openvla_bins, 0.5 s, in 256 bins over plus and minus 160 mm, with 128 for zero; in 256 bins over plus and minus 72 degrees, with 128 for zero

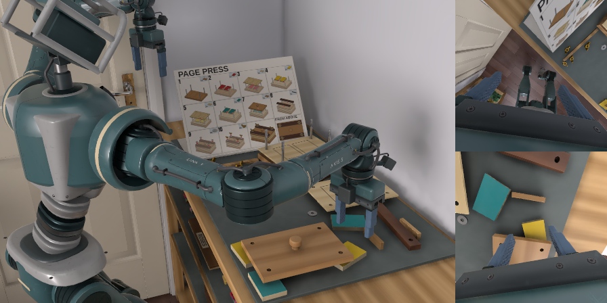R 285 164 1090, 7 90 43, 64 30 -71, 66. L -235 -250 1479, 4 90 43, 72 27 -63, 110. Base. Camera 708, -4 -90 -43

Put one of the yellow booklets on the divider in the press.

129 136 128 128 129 130 153 128 128 128 128 128 128 255 128 128 128
